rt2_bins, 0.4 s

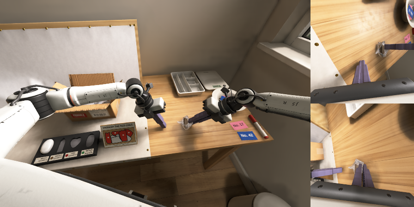R 517 -77 23, 1 57 -82, -1 -82 -57, 5. L 457 60 23, 6 -46 -89, 11 -88 47, 0. Base. Head 15 48. Camera 146 20 529, 65 17 -74, 26 -97 0

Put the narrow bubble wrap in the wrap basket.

0 128 128 128 128 128 128 254 141 117 139 128 128 99 187 128 128 128 128 128
